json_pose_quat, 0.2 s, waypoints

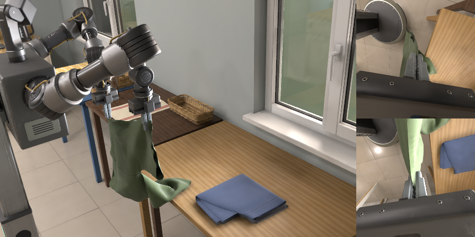R 389 -305 1191, 0 0 -100, 100 0 0, 3. L 389 91 1103, 0 0 -100, 100 0 0, 3. Base. Camera -189 -1485 1836, 47 77 -43, 83 -55 -8
{"right": {"position": [0.389, -0.305, 1.191], "rotation": [0.000, 0.707, 0.707, -0.001], "gripper": 0.003}, "left": {"position": [0.389, 0.091, 1.103], "rotation": [0.001, -0.706, -0.708, -0.001], "gripper": 0.003}, "base": [0.000, 0.000, 0.000]}

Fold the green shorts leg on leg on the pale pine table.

{"right": {"position": [0.388, -0.305, 1.160], "gripper": 0.005}, "left": {"position": [0.389, 0.092, 1.072], "rotation": [0.002, -0.706, -0.708, -0.001], "gripper": 0.000}}
